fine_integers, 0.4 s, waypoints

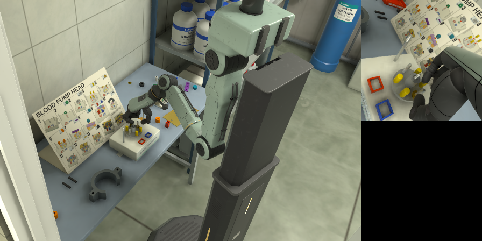R 451 75 100, 1 3 -100, 59 81 3, 15, tips 23 31 129, 23 79 131, 8 52 84, -13 49 74. Base. Camera -517 806 1257, 50 -54 -68, -66 -75 10
45063,7477,10029,9759,29829,478,1529,2257,3106,12927,2331,7929,13064,774,5162,8400,-1330,4888,7398,0,0,0

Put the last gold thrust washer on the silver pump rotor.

46135,6730,15651,11352,29218,480,1524,2280,3249,12897,2327,8042,13064,774,5262,8900,-1329,4852,7913,-1,0,2
